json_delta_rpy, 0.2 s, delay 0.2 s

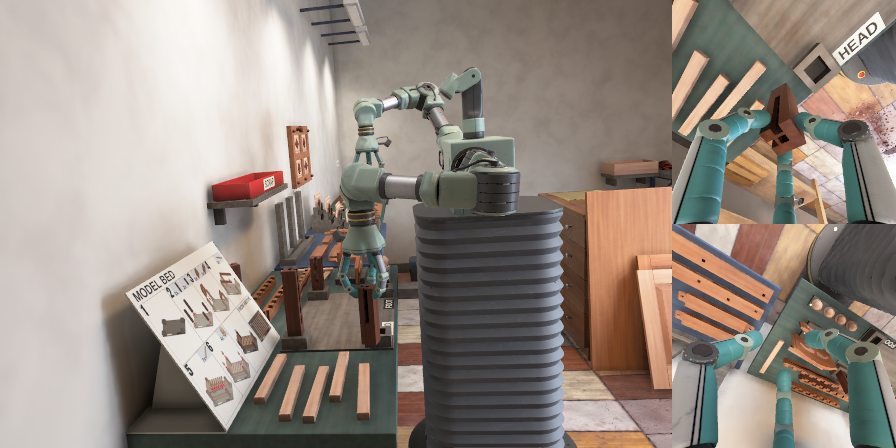R 362 -320 341, 0 0 -100, 0 100 0, 52, tips 0 -34 147, 29 17 147, -29 17 147. L 331 501 159, -1 1 -100, -25 -97 -1, 33, tips 0 22 146, 22 -12 146, -23 -12 146. Base. Camera 239 1597 506, 13 -98 -17, -99 -12 -8

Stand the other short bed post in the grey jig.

{"right": {"position": {"x": 0.0, "y": -0.3, "z": -0.1}}, "left": {"position": {"x": -0.3, "y": -53.1, "z": 1.5}, "rotation": {"roll": 0.9, "pitch": 0.9, "yaw": 1.7}, "grip": 0.13}}
